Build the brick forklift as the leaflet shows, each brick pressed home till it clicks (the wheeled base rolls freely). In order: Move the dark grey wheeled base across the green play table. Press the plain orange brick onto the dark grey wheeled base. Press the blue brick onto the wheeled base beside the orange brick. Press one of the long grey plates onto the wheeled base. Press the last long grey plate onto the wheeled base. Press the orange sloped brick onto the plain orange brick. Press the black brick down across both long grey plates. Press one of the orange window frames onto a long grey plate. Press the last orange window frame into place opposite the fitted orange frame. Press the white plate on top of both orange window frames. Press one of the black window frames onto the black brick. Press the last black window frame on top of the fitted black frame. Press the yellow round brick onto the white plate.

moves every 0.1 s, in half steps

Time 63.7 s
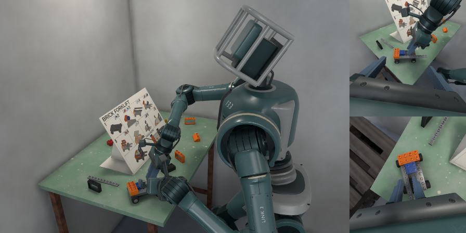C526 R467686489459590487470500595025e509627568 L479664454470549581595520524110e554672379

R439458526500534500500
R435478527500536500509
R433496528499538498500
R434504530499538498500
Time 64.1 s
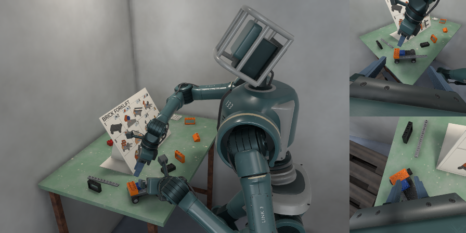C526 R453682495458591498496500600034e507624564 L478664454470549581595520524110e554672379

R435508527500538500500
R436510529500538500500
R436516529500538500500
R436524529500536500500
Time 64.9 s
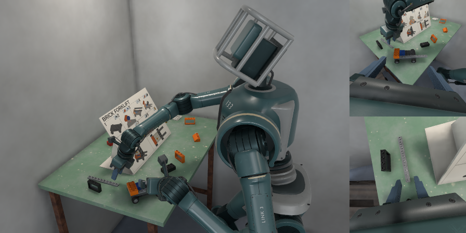C526 R431695505461591517539500592034e504630548 L478664454470549581595520524110e554672379

R494536502
R498524499
R500512500
hold
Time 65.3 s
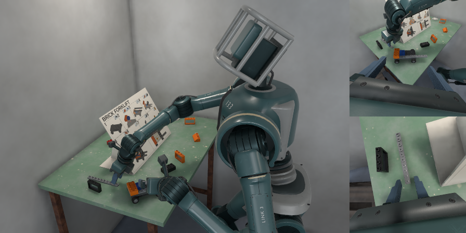C526 R431699505461591517540500592034e505633546 L478664454470549581595520524110e554672379

hold
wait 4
R494512500
R487524498500502500491
R491526496
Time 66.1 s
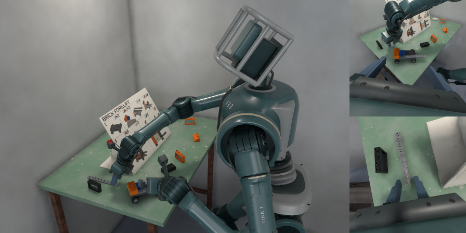C526 R430701505461591517540500591033e505634544 L478664454470549581595520524110e554672379

R498518499
R500510500
hold
hold
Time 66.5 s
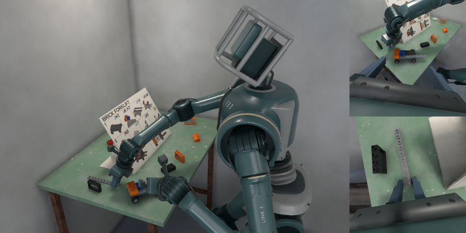C526 R429704505461591517541500591025e505635543 L478664454470549581595520524110e554672379

R500498500500500500475
hold
hold
hold
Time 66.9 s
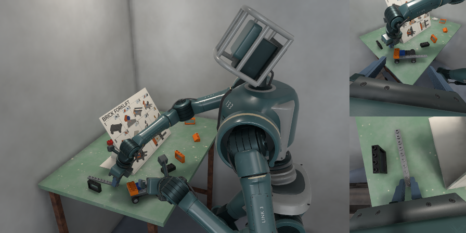C526 R429704505461591517541500591015e505635543 L478664454470549581595520524110e554672379

hold
hold
R500476500
R501450502500498500500
R510422505500494500500
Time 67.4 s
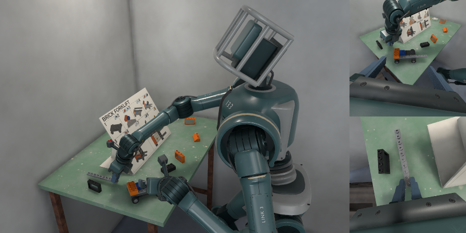C526 R429697505461591517540500592015e505633545 L478664454470549582595520524110e554672379

R524414510500488500500
R543424519500476500500
R560450526500466500500
R572474531500462500500
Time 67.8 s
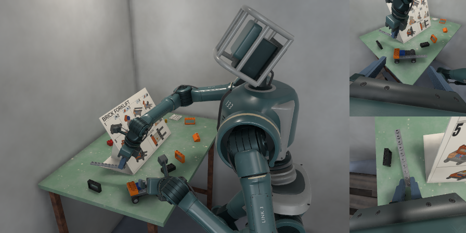C526 R439683509458590509522500598015e506625561 L478664454470549582595520524110e554672379

R573488531499462498500
R573496531499462498500
R573500531500460500500e541490576
R570502532502460499500
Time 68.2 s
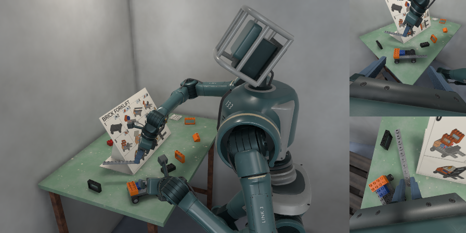C526 R455682515457590497494500600015e515623579 L478664454470549582595520524110e554672379

R566502535502460499500
R558500542500462500500
R554500549500462500500
R547500553499462498500
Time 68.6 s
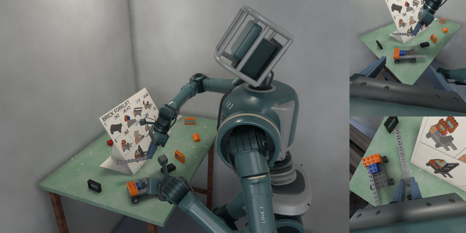C526 R467682524460590486467500594015e526622593 L478664454470549582595520524110e554673379

R541500557502460499500
R535500563502460499500
R532500566500462500500
R527500571500462500500e570482542
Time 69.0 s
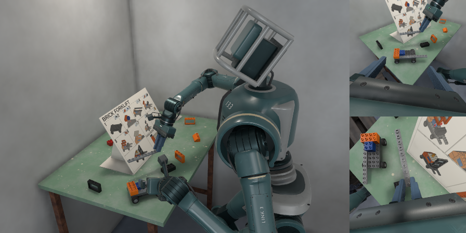C526 R475682537466591475442500581015e541620604 L478664454470549582595520524110e554673379

R525502574500460500500
R522504575502460499500
R522508575502460499500
R520518577502460499500
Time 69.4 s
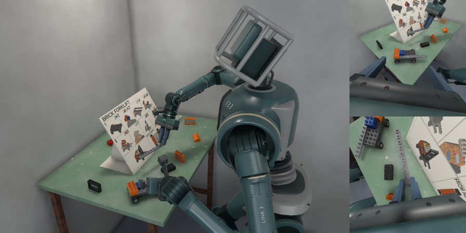C526 R480683553474591467421500562015e554618610 L478664454470549582595520524110e554672379

R521534573500462500500
R516556556500472500500
R511570537502482499500
R505568517502490499500
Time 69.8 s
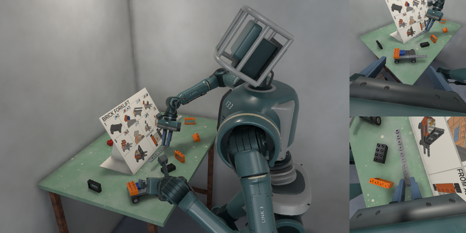C526 R483695563481591463412501547015e559621612 L478664454470549581595520524110e554672379

R502556506
R500538500
R499526498501500502500
R498516499
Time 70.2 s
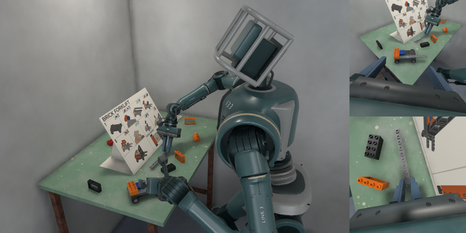C526 R483702563481591463411500546015e558624611 L478664454470549581595520524110e554672379

R500510500
R500506500
R500506500
hold
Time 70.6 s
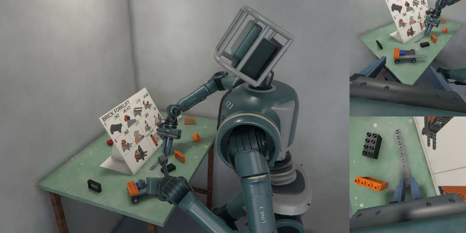C526 R483704563480591463411500546015e557625611 L478664454470549581595520524110e554672379

R500502500
hold
hold
hold
R500500500500500500513
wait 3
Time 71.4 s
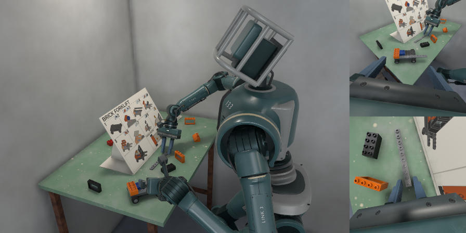C526 R483704563481591463411500546028e557625611 L478664454470549581595520524110e554672379

hold
hold
R499480498
R495460491e499482502
R482456466498500501500e478482496
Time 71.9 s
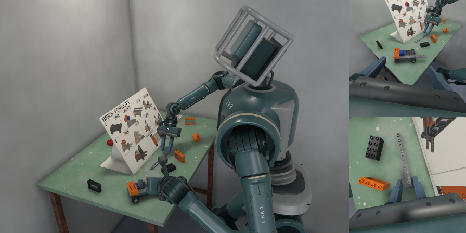C526 R483700562480591463411500546028e558624611 L478664454470549581595520524110e554672379

R470468438498500501506
R464484427
R468496432498500501500
R474506447
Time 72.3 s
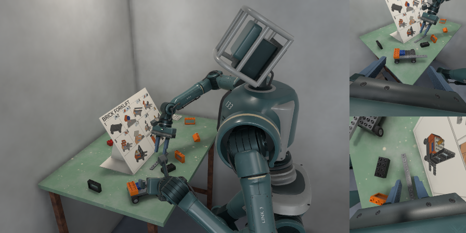C526 R476696549480590462411500546034e548623607 L478664454470549581595520524110e554673379

R480512460
R487516477
R495516489
R499510498
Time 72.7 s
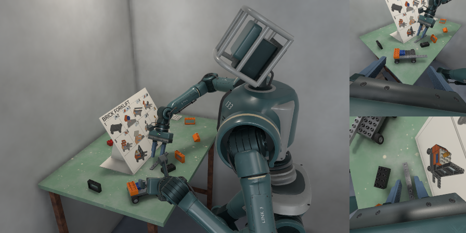C526 R473698544480590461411500546034e543625604 L478664454470549581595520524110e554673379

hold
hold
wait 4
R501514502
R501524502499500498490
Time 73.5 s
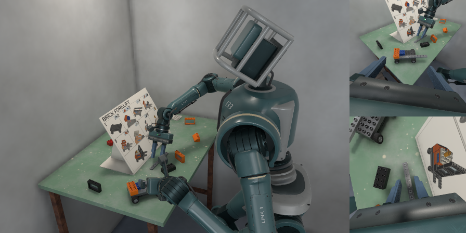C526 R473700544480590461411500546034e543626604 L478664454470549582595520524110e554673379

R502526499
R500518500
hold
R500502500
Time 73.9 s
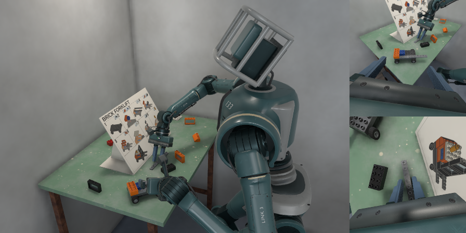C526 R473704544481590461411501546024e542628604 L478664454470549581595520524110e554673379

hold
R500500500500500500476
hold
hold
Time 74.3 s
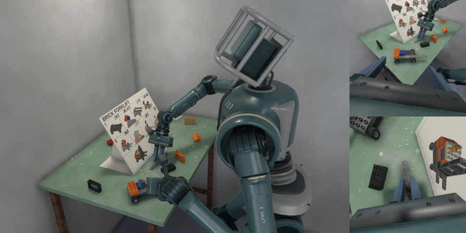C526 R473704544481590461411501546015e542628604 L478664454470549581595520524110e554673379

hold
hold
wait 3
R500478500
R499454498
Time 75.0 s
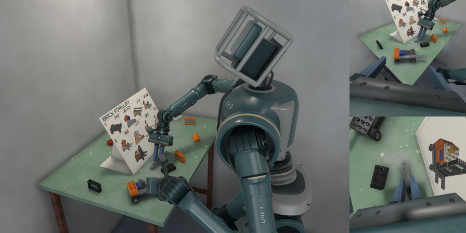C526 R473701544481590461411501546015e542627604 L478664454470549581595520524110e554673379

R497432484500508500500
R496426466500516500500e490462501
R492434444500524500500
R490454428500530500500
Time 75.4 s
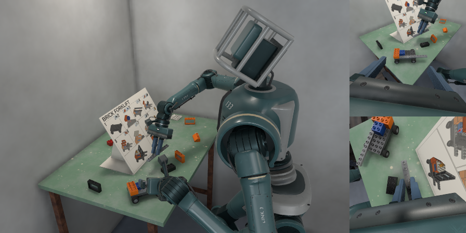C526 R472687535476590464418501557015e540621604 L479664454470549582595520524110e554673379

R489474420500536500500
R489484420500538500500
R489490420498536501500
R489494420498536501500
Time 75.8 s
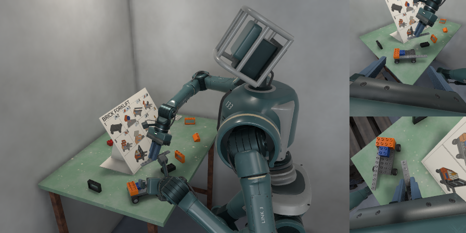C526 R469684519467590472435500576015e530620596 L478664454470549581595520524110e554673379

R490496422500536500500
R489496426500536500500e442504436
R492502436498532501500
R493510446498526501500
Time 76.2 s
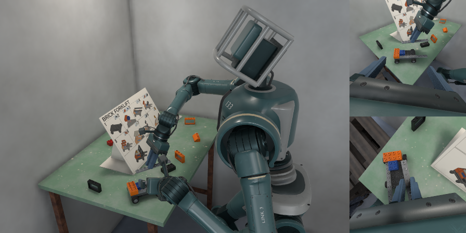C526 R467684506461590480453500588015e518621584 L478664454470549581595520524110e554673379

R495520460499518498500
R497524474499512498500
R499524488500506500500
R501518496
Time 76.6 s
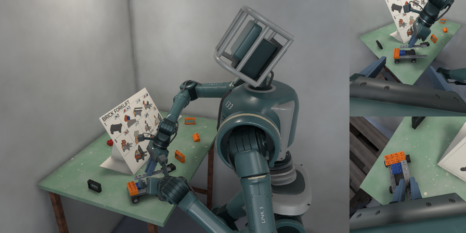C526 R466689499460590484462500593015e514625577 L478664454470549581595520524110e554673379

R499508498500502500500
R500502500
hold
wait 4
R501504498
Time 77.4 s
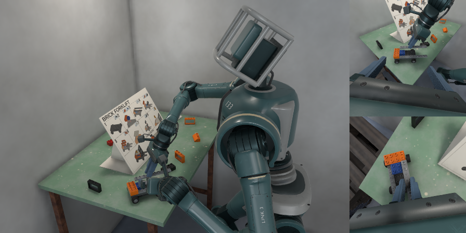C526 R466689499460590484463500593015e514626577 L478664454470549581595520524110e554673379

R501508498
R501514498
R499518498
R499518498
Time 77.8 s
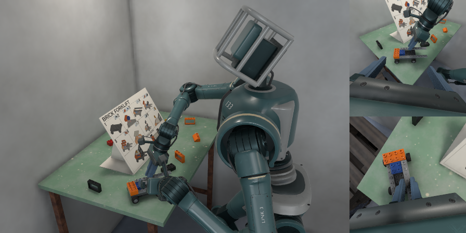C526 R466692499460590484463500593015e514628576 L478664454470549581595520524110e554673379

R499514498
R499508498
R499506498
hold
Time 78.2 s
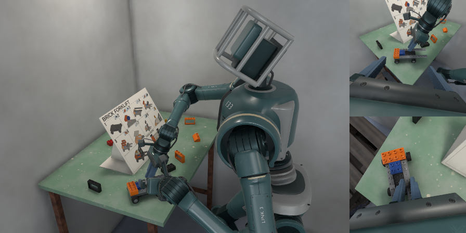C526 R466694499460590484463500593015e514629576 L478664454470549581595520524110e554673379

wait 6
R498500501
hold
R500502500
R500504500
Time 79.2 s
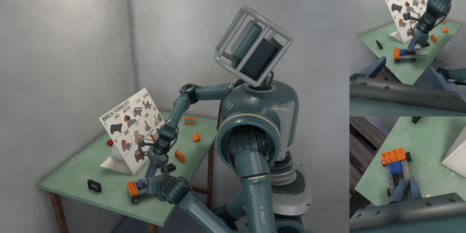C526 R466694499460590484463500593015e514629576 L478664454470549581595520524110e554673379

R500506500
hold
R500504500
hold
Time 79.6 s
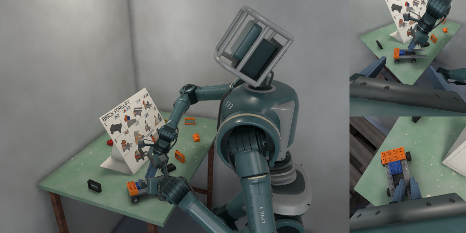C526 R466695499460590484463500593015e514630576 L478664454470549581595520524110e554673379

R500504500
R501504498
hold
R502506499
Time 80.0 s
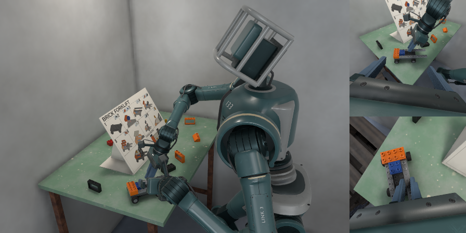C526 R466695498460590484463500593015e514630576 L478664454470549581595520524110e554673379

R502512499499498498500
R502518501501498496500
R504526501
R504528501501500496500
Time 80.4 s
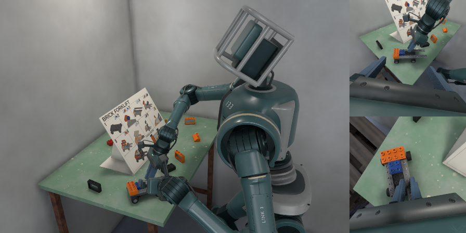C526 R466696498460590484462500593016e514630575 L479663454470549582595520524110e554673379

R504528501
hold
R505522503503500495500
hold
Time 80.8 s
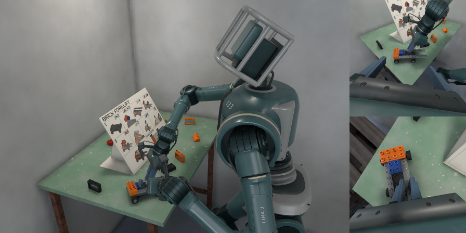C526 R466697498460590483462501593015e514631575 L479664454470549581595520524110e554673379

hold
hold
R502516501
R502510501501500498500
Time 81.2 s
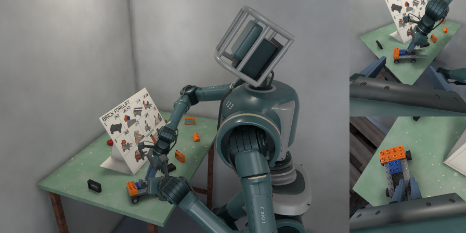C526 R466697498461590483462501593015e514631575 L479664454470549582595520524110e554673379

R500504500
R500500500500500500500e498492499
hold
R500500500500500500510
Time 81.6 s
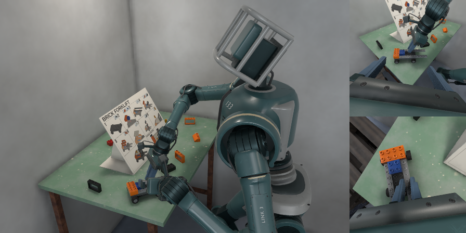C526 R466697498461590483462501592015e514630576 L478663454470549581595520524110e554672379

R500500500500500500509
hold
hold
hold
hold
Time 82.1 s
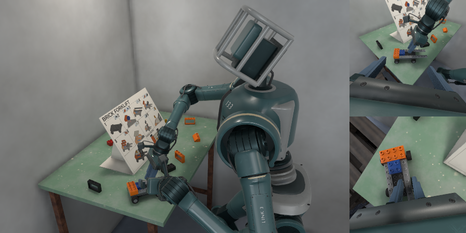C526 R466697498461591483462501592024e514630576 L478664454470549581595520524110e554672379

R498482501502500499500
R498468501503500495500
R498474499506500486500
R495490497510500476500
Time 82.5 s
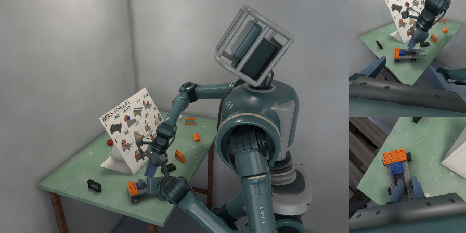C526 R466692498465593485462501593024e513627574 L479664454470549581595520524110e554672379

R495500497513500471500
R495502497514500471500
R497502497513500473500
R497502497510500476500
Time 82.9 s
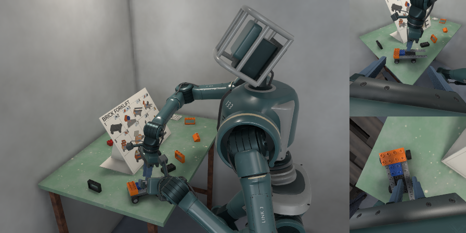C526 R465692498485599494462500593024e508624566 L478664454470549581595520524110e554672379

R498502499507500481500
R498502499506500484476
R500502500505500488500
R500502500504500493500
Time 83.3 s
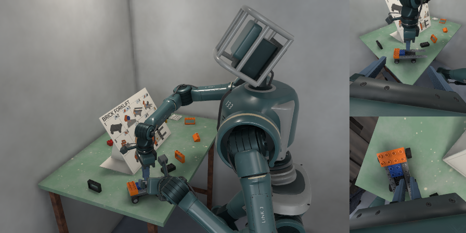C526 R464692498497600498462500593009e506624560 L478664454470549581595520524110e554672379

hold
R500500500
hold
hold
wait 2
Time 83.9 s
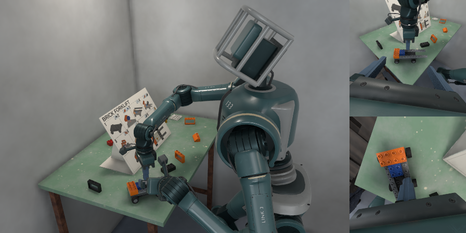C526 R464693498498600499462500593000e506624559 L478664454470549581595520524110e554672379

R500506500
R500512500
R500514500
R500512500
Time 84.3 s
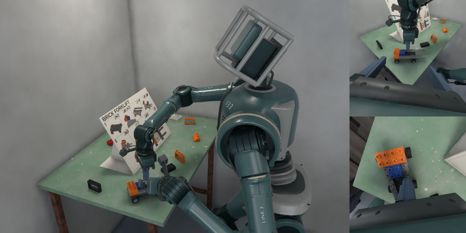C526 R464695498498600499462500593000e506625559 L478664454470549581595520524110e554672379

R500512500
R500516500
R500522500
R502528501
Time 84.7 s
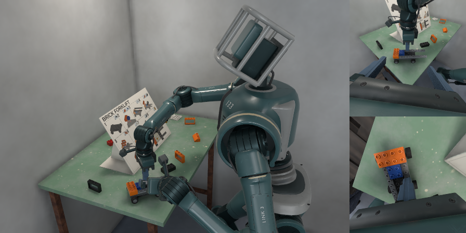C526 R464695497497600499462500593000e506626559 L479663454470549582595520524110e554672379

R504532501
R504536501
R504540501
R505546503501500496500
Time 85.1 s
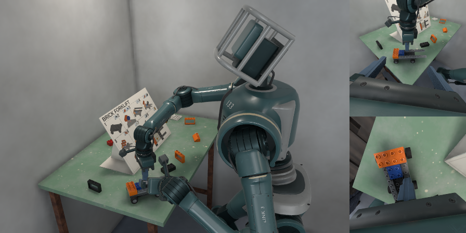C526 R463695497497600499462500593000e506626559 L479663454469549582595520524110e554672379

R507546502
hold
hold
hold
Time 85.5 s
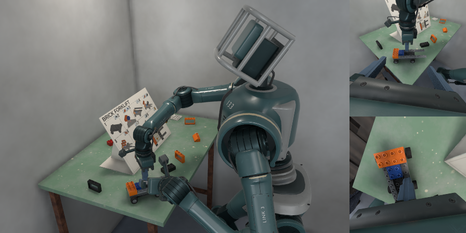C526 R463695497498600499462500593000e506626558 L479663454469549582595520524110e554672379

R505532503499500498500
R502520501
R500510500500500500500
R500502500
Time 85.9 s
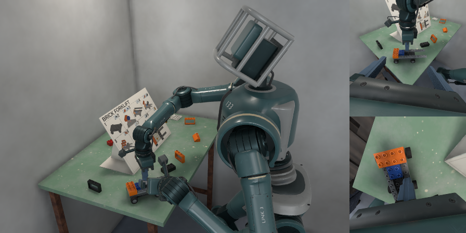C526 R463695497498600500462500593000e506626558 L479664454470549582595520524110e554673379

R500500500
R500498500
R502492501
R507486502
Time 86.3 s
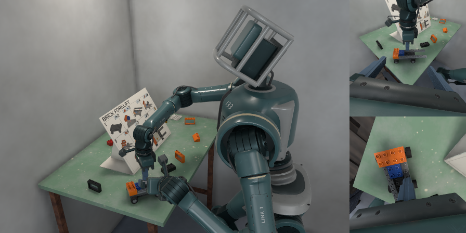C526 R464694497498600499462500593000e506625559 L478663454470549582595520524110e554673379

R505486503
R502490501499500498532
R500494500
hold
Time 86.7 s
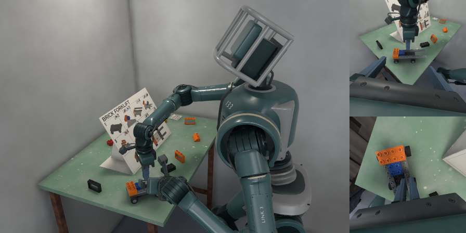C526 R464692498499600499462500593014e506624560 L478663454470549581595520524110e554672379

hold
hold
hold
hold
hold
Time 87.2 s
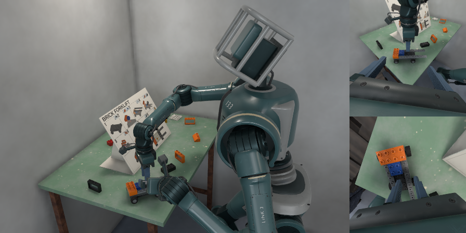C526 R464692498499600499462500593032e506624559 L478664454470549581595520524110e554672379

R504480505501500502500
R509460516
R524460547497504505500
R543478575496506507500
